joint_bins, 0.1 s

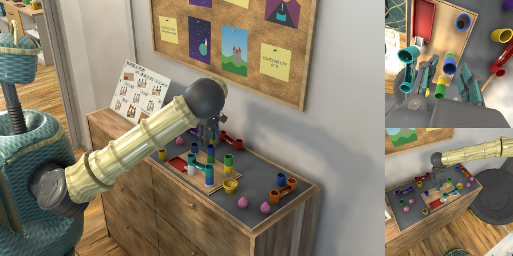R joints 132 31 44 102 -57 -65 -40, 760 -155 141, 0 0 -100, 100 -2 0, 55. Torso joints 669. Base. Camera -244 -1204 1026, 57 66 -49, 75 -67 -3

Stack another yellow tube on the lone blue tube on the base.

129 125 130 133 128 131 135 125 129 128 128 128
